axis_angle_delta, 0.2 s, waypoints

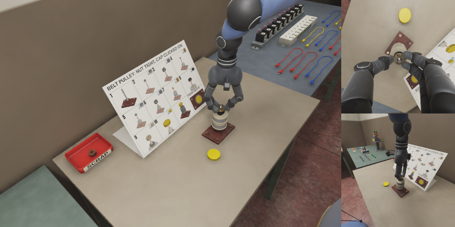R 589 -246 140, 1 0 -100, 87 49 1, 19, tips 0 -21 177, 15 21 178, -15 20 178. Base. Camera 277 385 743, 49 -55 -67, -78 -62 -7

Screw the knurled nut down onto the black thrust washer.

position: 0.0 0.1 0.1; rotation: 0.02 0.00 -1.00 4.1; gripper: 2.2; thumb: 0.0 -0.3 0.0; index: 0.0 0.1 0.0; middle: 0.0 0.2 0.0
base: 0.0 0.0 0.0
